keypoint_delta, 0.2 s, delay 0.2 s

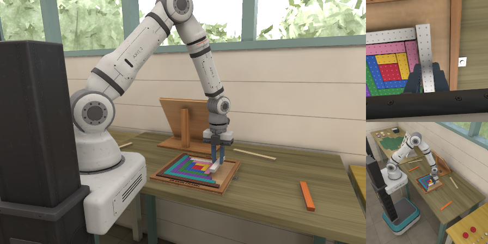R 132 382 907, 0 100 0, 91 0 -43, 19. Base. Camera 440, 0 24 97, 100 2 0

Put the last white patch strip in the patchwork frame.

R499520500517501491483501507 B500500500
